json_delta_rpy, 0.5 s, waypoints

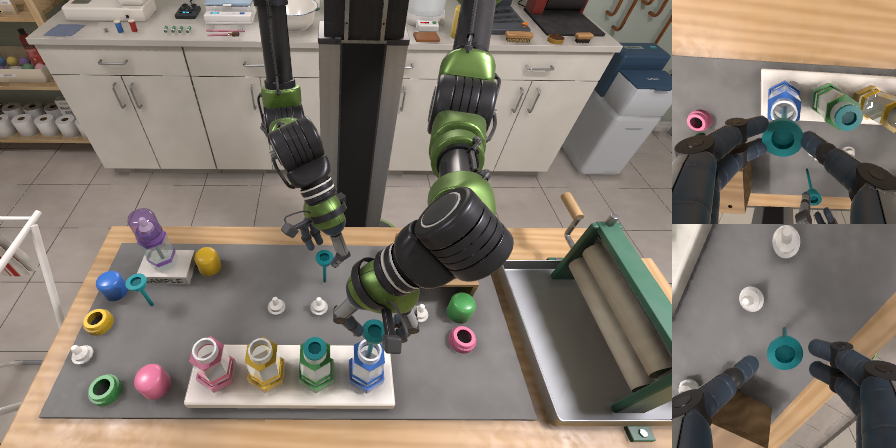R 523 -96 123, 0 0 -100, -76 -65 0, 46, tips 0 -32 145, 12 31 146, -12 31 146. L 737 -18 213, 0 0 -100, -3 -100 0, 29, tips 0 24 145, 12 -22 146, -12 -22 146. Base. Camera 988 -83 734, -66 1 -75, 0 100 2

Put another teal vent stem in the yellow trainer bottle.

{"right": {"position": {"x": 0.0, "y": 0.2, "z": -17.8}, "rotation": {"roll": 0.0, "pitch": -0.1, "yaw": 0.0}, "grip": 0.23, "thumb": {"thumb_x": 0.0, "thumb_y": 8.3, "thumb_z": 0.0}, "index": {"index_x": 0.0, "index_y": -7.4, "index_z": 0.0}, "middle": {"middle_x": 0.0, "middle_y": -8.2, "middle_z": 0.0}}, "left": {"position": {"x": 0.5, "y": -0.1, "z": -61.0}, "rotation": {"roll": -0.1, "pitch": 0.3, "yaw": 0.0}, "grip": 0.11, "thumb": {"thumb_x": 0.0, "thumb_y": -10.1, "thumb_z": -3.1}, "index": {"index_x": 0.0, "index_y": 8.6, "index_z": -2.6}, "middle": {"middle_x": 0.0, "middle_y": 9.5, "middle_z": -2.9}}, "base": {"forward": -0.4, "left": 0.2, "turn_left": 0.0}}
